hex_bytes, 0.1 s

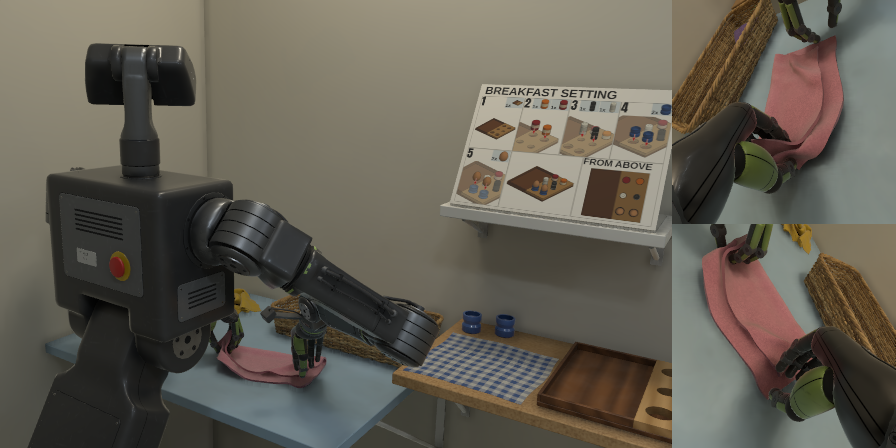R -64 664 1383, 0 100 0, -21 0 98, 21, tips 15 30 123, 21 66 125, 4 66 125, -13 67 122, -27 69 109. L -262 666 1492, 0 100 -2, -98 0 -22, 10, tips 16 -38 122, 21 -61 125, 4 -64 124, -13 -60 122, -28 -62 109. Base. Camera 707, 1 23 97, 100 -2 0

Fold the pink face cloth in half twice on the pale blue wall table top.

800800800800800800BAA800800800800800800800800800800800800800800800800800800800800800DE3800800800800800800800800800800800800800800800800800800
